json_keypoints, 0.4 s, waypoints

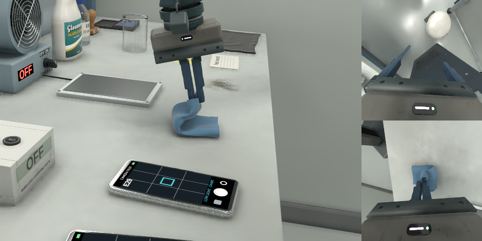R 347 -648 62, -20 13 -97, 82 -53 -24, 4. L 724 239 95, 0 0 -100, 0 100 0, 110. Camera 771 -126 314, -55 -73 -41, -81 58 7
{"right": {"points": [371.5, -663.6, 178.6, 337.6, -642.0, 64.9, 357.1, -654.6, 59.2]}, "left": {"points": [724.7, 238.9, 215.2, 724.4, 304.1, 95.4, 724.4, 174.1, 95.1]}}

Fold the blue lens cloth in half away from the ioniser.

{"right": {"points": [358.8, -658.3, 170.1, 324.1, -635.8, 57.0, 340.6, -646.4, 51.7]}, "left": {"points": [724.3, 238.7, 215.3, 724.2, 303.9, 95.4, 724.2, 173.9, 95.2]}}
